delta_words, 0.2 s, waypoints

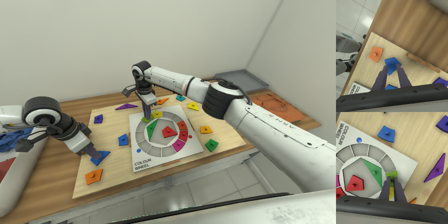R -113 471 394, -6 100 -4, -58 0 81, 12. L -307 465 185, 0 100 0, -80 0 60, 32. Base. Camera 525, 0 74 67, 100 0 0

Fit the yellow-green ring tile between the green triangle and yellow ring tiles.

R down 5 close 12 L down 15 away 1 tipaway 0 B500500500
